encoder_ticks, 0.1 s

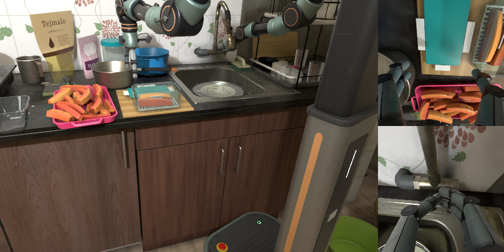R joints 31 9 45 -3 -20 102, 751 -363 915, 82 -16 -55, -19 -98 0, 0, tips 0 -5 145, 12 4 146, -12 2 145. L joints 34 3 64 3 -97 -20, 592 266 930, 0 0 -100, -95 31 0, 119, tips 0 69 146, 12 -67 147, -12 -67 147. Torso joints 853. Base. Camera -392 734 1238, 70 -54 -46, -60 -80 3
2402,2152,2558,2019,1823,3209,0,0,-5,145,12,4,146,-12,2,145,2434,2085,2772,2081,939,1825,119,0,69,146,12,-67,147,-12,-67,147,853,0,0,2048

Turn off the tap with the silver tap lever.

2362,2158,2646,2035,1767,3206,1,0,-3,144,12,3,145,-12,3,145,2430,2086,2782,2081,935,1825,119,0,69,146,12,-67,146,-12,-67,146,853,0,0,2048
